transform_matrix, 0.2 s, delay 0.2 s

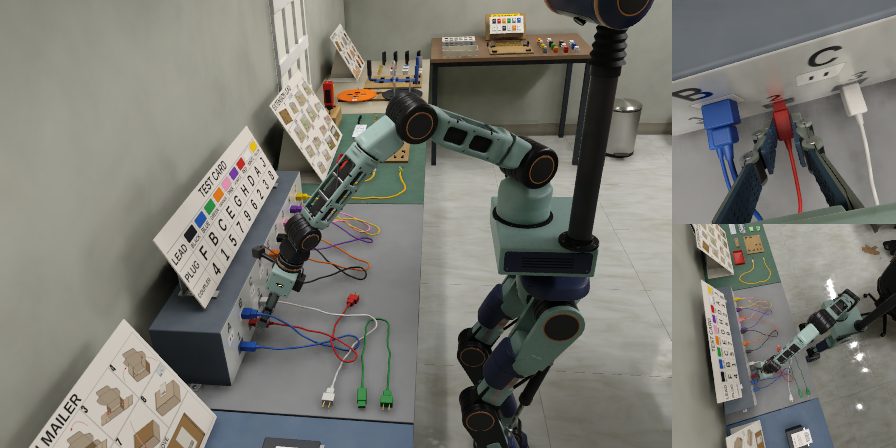R 674 250 57, 44 0 -90, 0 -100 0, 20. Base. Camera 261 1380 968, 16 -86 -48, -99 -15 -7
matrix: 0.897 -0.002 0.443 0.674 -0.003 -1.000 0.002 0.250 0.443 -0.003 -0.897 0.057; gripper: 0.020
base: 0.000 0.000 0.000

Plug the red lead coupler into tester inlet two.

matrix: 0.895 -0.002 0.447 0.685 -0.004 -1.000 0.002 0.250 0.447 -0.003 -0.895 0.057; gripper: 0.000
